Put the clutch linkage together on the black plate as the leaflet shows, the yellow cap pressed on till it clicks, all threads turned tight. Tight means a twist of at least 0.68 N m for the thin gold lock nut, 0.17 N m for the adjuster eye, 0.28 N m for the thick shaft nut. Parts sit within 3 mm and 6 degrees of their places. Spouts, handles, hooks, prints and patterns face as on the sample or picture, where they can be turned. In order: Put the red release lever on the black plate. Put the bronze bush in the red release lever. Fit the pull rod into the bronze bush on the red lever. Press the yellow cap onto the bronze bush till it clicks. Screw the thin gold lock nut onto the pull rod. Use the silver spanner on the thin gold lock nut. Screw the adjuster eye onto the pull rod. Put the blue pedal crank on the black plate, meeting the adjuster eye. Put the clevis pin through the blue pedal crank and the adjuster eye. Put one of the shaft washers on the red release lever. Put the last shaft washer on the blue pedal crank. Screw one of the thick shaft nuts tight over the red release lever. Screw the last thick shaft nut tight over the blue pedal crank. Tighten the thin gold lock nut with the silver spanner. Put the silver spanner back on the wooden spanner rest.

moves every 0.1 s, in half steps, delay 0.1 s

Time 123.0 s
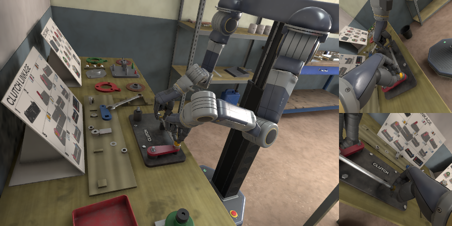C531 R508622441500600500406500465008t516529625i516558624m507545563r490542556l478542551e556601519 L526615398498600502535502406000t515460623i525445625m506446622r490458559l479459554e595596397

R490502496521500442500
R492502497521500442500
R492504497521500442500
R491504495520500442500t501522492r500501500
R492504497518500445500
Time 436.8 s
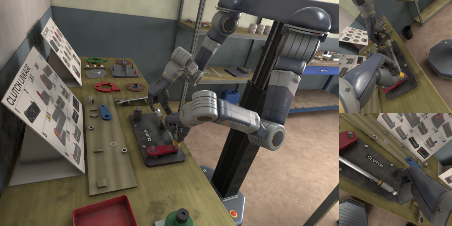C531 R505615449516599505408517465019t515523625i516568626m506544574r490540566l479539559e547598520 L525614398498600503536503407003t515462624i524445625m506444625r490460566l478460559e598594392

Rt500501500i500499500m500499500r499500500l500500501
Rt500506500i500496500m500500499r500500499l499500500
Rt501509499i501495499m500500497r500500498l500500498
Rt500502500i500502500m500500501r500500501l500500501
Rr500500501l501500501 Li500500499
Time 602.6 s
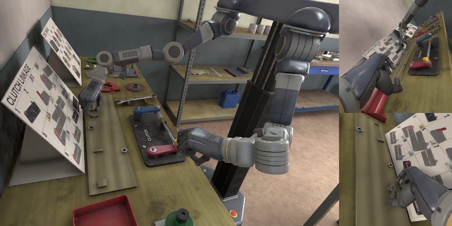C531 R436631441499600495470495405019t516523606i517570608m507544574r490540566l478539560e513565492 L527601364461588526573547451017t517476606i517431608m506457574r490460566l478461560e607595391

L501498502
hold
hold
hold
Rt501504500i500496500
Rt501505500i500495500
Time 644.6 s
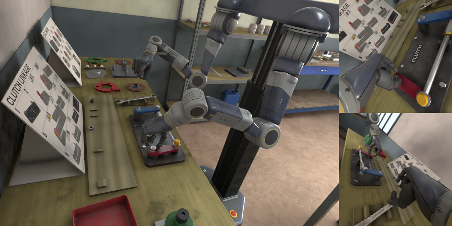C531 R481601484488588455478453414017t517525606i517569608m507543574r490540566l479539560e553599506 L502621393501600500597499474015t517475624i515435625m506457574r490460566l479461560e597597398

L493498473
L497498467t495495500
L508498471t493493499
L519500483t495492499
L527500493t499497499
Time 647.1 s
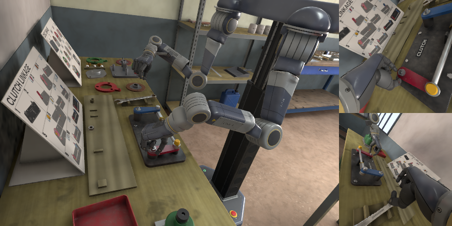C531 R481600484488588455478453414017t517525606i517569608m507543574r490540566l479539560e553599506 L504621387500600500597500474012t514472624i515434625m506457574r490460566l479461560e598596396

L524498501
L523498510
L518500523
L513500531
L508500540i501507499
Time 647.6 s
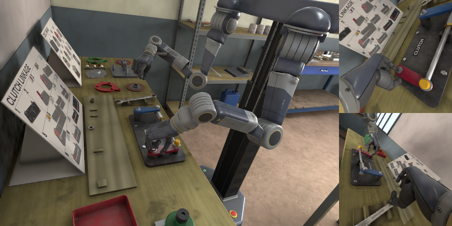C531 R481601483488588455478453414017t517525606i517569608m507543574r490540566l479539560e553599506 L508621388499600499597500475017t515473624i514426626m506457574r490460566l479461560e601598399

L497500534i502510499
L486500525i502512498
L476500510i501505499
L472500501i500499500
L478500489
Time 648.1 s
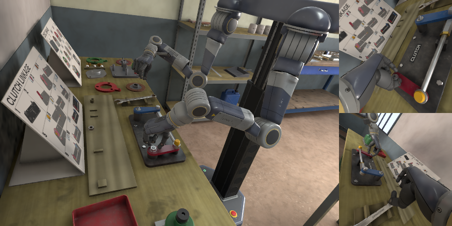C531 R481601484488588455478453414017t517525606i517569608m507543574r490540566l479539560e554599506 L503621394501600500597499474012t515473624i516436625m506457574r490460566l479461560e598597398

L487498479
L493498473t497497500
L495498467t494495499
L506498472t494493499
L516498481t493491499
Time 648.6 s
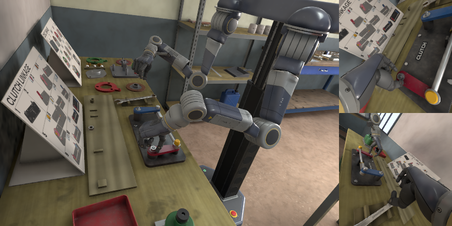C531 R481600484488588455478453414017t517525606i517569608m507543574r490540566l479539560e553599506 L502621388500600500597500474017t516477625i516434625m506457574r490460566l479461560e596596396

L517500493t499498500
Lt501501500
Lt502502500
hold
hold
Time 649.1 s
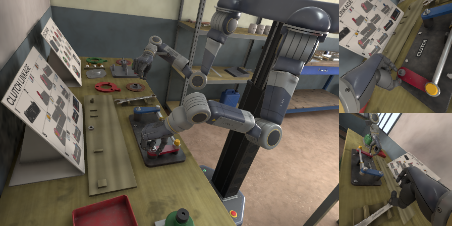C531 R481600484488588455478453414017t517525606i517569608m507543574r490540566l479539560e553599506 L504621387500600500597500474013t515473624i516434625m506457574r490460566l479461560e598596396

Rt501498504i499503505
Rt501488513i498515514
Rt500475517i498528516 L503498501
Rt498468513i499531510
Rt499475505
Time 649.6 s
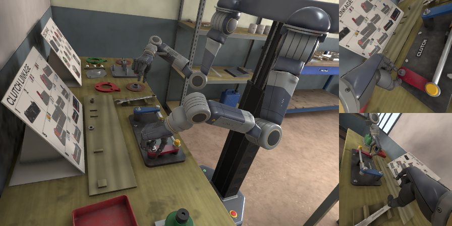C531 R481601484488588455478453414053t517502624i514597625m507543574r490540566l479539560e553599506 L504621386500600500597500474013t515473624i516434625m506457574r490460566l479461560e598596396

Rt499487500i501509499
Rt499494499
hold
Rt499507501i500496501
R497502493501502497500t499516501i499489502 L503492501
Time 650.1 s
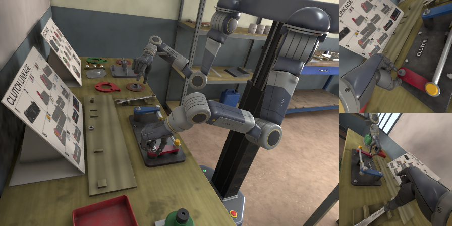C531 R481601484488588455478453414070t515489623i515605624m507543574r490540566l479539560e553599506 L504621386500600500597500474013t515473624i516434625m506457574r490460566l479461560e598596396

R491504484503504497500t500516501i500489501e495496487 L503482501
R483506468505506496500t500512500i500486500 L506470498501502502500
R473508455507510495500t500512500i500489500 L510462492502504504500
R466510445510514494500t500514500i500488500 L520458481506506508500e509496485
R464508439510516494500t500515500i500487500 L532460472509510516500e522500491
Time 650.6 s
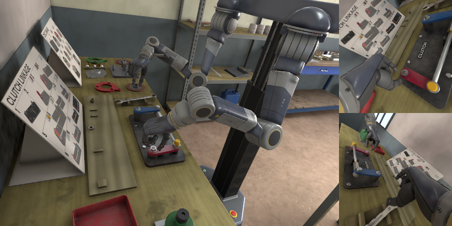C531 R475603474489591461469460414037t515512624i515585625m507543574r490540566l479539560e552598502 L506613385497600502596504472013t515473624i516434625m506457574r490460566l479461560e598595394

R465508436510516494500t500511500i500488500 L545464462510516524500
R463508437510516494500t500509500i500488500 L554470452513520527500
R463508437510516494500t500498500i500498500 L557474449513522527500
R462508438511516495500t501504499i501494499m500500498r500500498l500500498 L555476449513520527500
R462508438511516495500t500503500i500496500m499500500r500501500l501500500 L552476453513520527500
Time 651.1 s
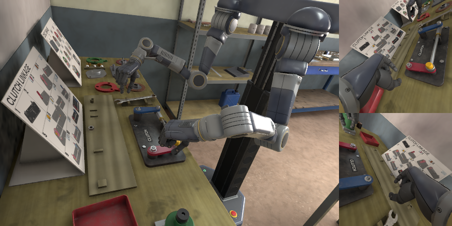C531 R465606458491595471456470416021t515522625i515572625m507543574r490540566l478539560e549595496 L517605374476596513587527459013t515473624i516434625m506457574r490460566l479461560e605596395

R462508438510516494500t500504499i500495499r500500499 L549476456512520525500
R462508438510514494500t499501500i499499500r500500501l500500501 L539482464509516518500
R462508438510516494500t500502500i500498500 L527488476505510513500
R462510438510516494500t500506499i500495499m500500498r500500498l500500498e473464459 L513492490503504507500
R462510440510516494500t500500501i500500501m500500501r500500501l501500500e471458460
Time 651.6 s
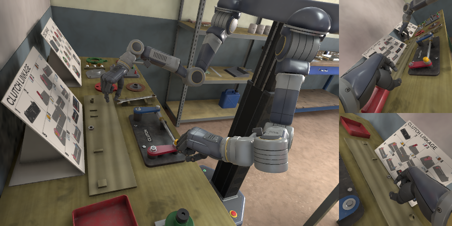C531 R453609439494598484441483421013t515527624i515567625m506543573r490540565l478539559e541586485 L527600364461588526573547451013t515473624i516434625m506457574r490460566l479461560e608595391

R462508440511516495500t500504499i500496499m500500499r500500499l501500499e468456464
R461510442511516495500t500499500i500500501m500500502r500500501l500500501 L502500504
R465520447510516494500t500498500i499500500r500500501
R470530454509516496500
R476538462509514496500i500501500
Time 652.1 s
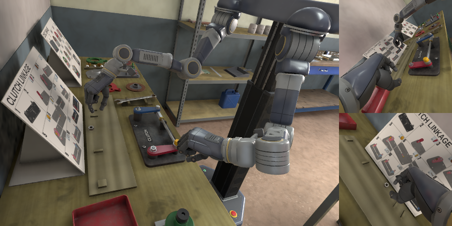C531 R444614423498600495429495430013t515527624i515567625m506543574r490540566l478539559e532574477 L527601364461588526574547451013t515473624i516434625m506457574r490460566l479461560e608595391

R482542473507514497500
R489534485506510500500
R495524493504506500500
R497510499
R501502502500502500500
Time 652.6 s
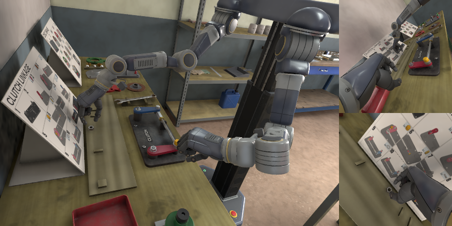C531 R440622419500600500424500435014t515526624i516567625m506543574r490540566l478539559e526567476 L527601364461588526574547451013t515473624i516434625m506457574r490460566l479461560e608595391

hold
hold
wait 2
R504498505 L502498504
R503498507 L500498504
hold
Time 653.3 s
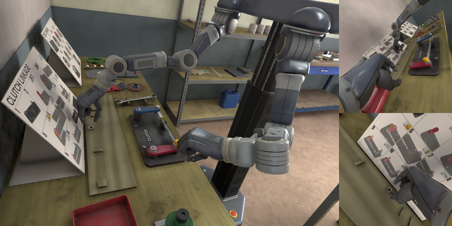C531 R441622419500600501424500435014t515526624i516567625m506543574r490540566l478539559e527568476 L527601364461588526574547451013t515473624i516434625m506457574r490460566l479461560e608595391

R502498504 L502498504
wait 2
R502506504
R502514504500498500500
R503522503
R503522501
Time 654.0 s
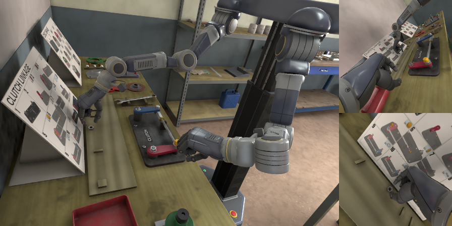C531 R441625419500600501424501435014t515526624i516567625m506543574r490540566l478539559e526568477 L527600364461588526574547451013t515473624i516434625m506457574r490460566l479461560e608595391

R502522504
R502516504
R502508504
hold
hold
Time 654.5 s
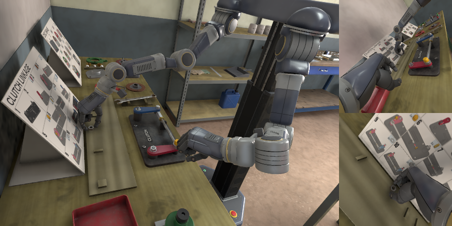C531 R441629419500600501424500435014t515526624i516567625m506543574r490540566l478539559e525567478 L527600364461588526574547451013t515473624i516434625m506457574r490460566l479461560e608595391

R503500503t500504500i499497500
Rt500505500i500496500
Ri500495500
Rt500504500i500495500
Rt500503500i500494500
Rt500504500i501494500
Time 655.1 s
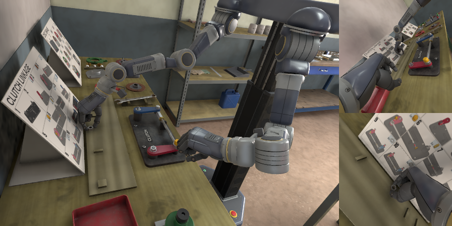C531 R441629419500600500424500435007t515531624i515564626m506543574r490540566l478539559e525567478 L527601364461588526574547451013t515473624i516434625m506457574r490460566l479461560e608595391

Rt500502500i501496499
Rt500506498i501492497m500500498r500500498l501500498
Rt501508497i501491496m500500497r500500497
Rt501510497i501490497l501500497
Rm500500497r500500497
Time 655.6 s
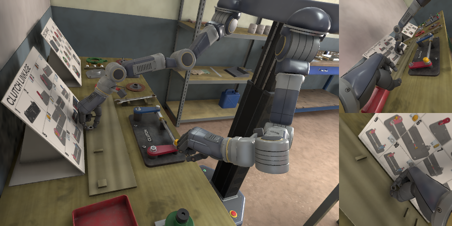C531 R441629419500600500424500435006t515531624i515561625m506543573r490540565l479539558e525567478 L527601364461588526574547451013t515473624i516434625m506457574r490460566l479461560e608595391

Rm500500497r500500497l501500497
Rm500500497r500500497
hold
Rm500500497r500500497l500500498
hold
hold
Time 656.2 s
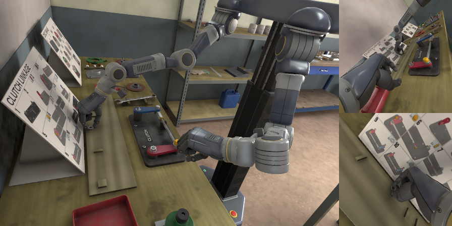C531 R441629419500600500424500435006t515532624i515561625m506544568r490540560l479539554e525567478 L527600364461588526574547451013t515473624i516434625m506457574r490460566l479461560e608595391

R502498504m500500497r500501498l500501498
R502494504
R502488504
R503480503498498501500m500501498r499501499l500501499
R509466505498496501500
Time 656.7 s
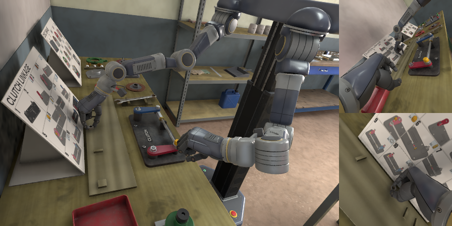C531 R441627419500600500425500434006t515532624i515561626m506544564r490541557l479540551e526568477 L527601364461588526574547451013t515473624i516434625m506457574r490460566l479461560e608595391

R513452510500492500500
R518438512500488500500r500502499l500501500
R527434517500486500500
R536442524500484500500
R548454532500484500500
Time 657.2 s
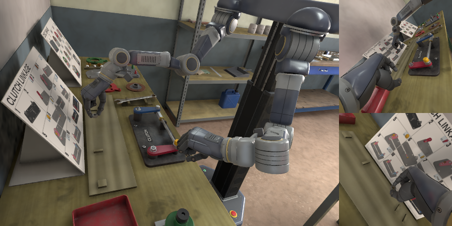C531 R445613422499600500431499428006t515532624i515561626m506545563r490543556l478542551e530571476 L527600364461588526574547451013t515473624i516434625m506457574r490460566l479461560e608595391

R562472540501484497500e540534503
R570488545501484497500
R575496547500482500500
R578500548500482500500
R579502550501482497500
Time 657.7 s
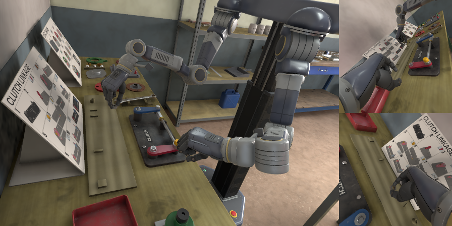C531 R465608434499600500445499417006t515532624i515561626m506545563r490543556l478542551e545585481 L527600364461588526574547451013t515473624i516434625m506457574r490460566l479461560e608595391

R576502549501484497500
R568504545501486497500
R559506538501486497500
R542506528499490498500
R527504517500494500500
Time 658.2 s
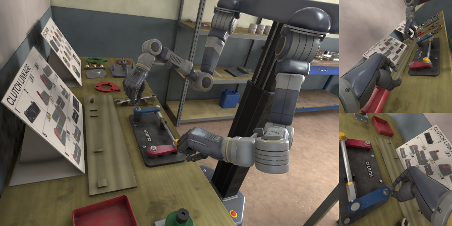C531 R481609444499600500456500410006t515532624i515561626m506545563r490543556l478542551e554593489 L527600364461588526574547451013t515473624i516434625m506457574r490460566l479461560e608595391

R513502510
hold
R501500502499500498500
hold
hold
